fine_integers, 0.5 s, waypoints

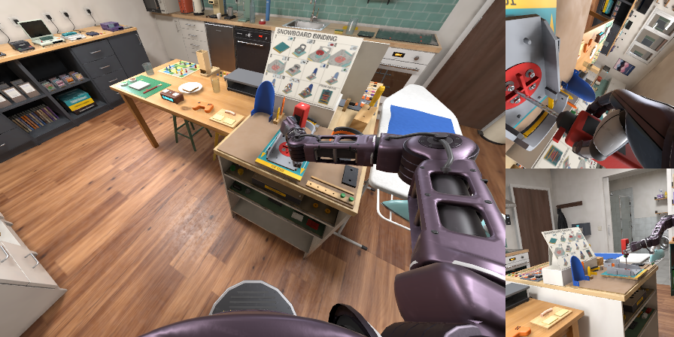R 667 -167 181, 73 -62 -29, 65 76 -1, 36, tips 13 13 104, 21 62 105, 6 62 105, -8 36 47, -18 35 43. Base. Head 0 50. Camera 128 -2 578, 64 0 -77, 0 -100 0
66733,-16723,18083,6425,17829,-4957,3631,1292,1279,10449,2076,6184,10514,569,6157,10534,-825,3609,4675,-1826,3494,4266,0,0,0,44,8776

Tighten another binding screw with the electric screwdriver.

66699,-16735,18921,6431,17817,-4962,2094,1519,4092,9654,1873,4887,10204,486,4689,10036,-832,3621,4663,-1799,3497,4272,-6,-4,-1,37,8776
